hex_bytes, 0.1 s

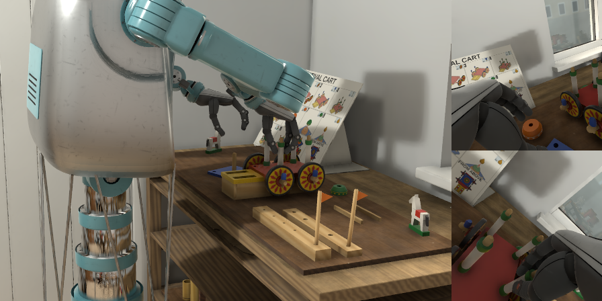R 144 412 1780, 5 100 -1, 97 -5 22, 10, tips 15 35 124, 21 58 125, 3 62 125. L 26 406 2002, 36 84 -40, -92 24 -32, 51, tips 15 -13 124, 21 -77 125, 4 -80 126. Base. Camera 1307, 0 23 97, 100 -2 0

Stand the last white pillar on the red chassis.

7FF8007FA800800800C6E8007E480080081980080081280081881184D79373180CA7B7FC7D8800800800800800831801800800800
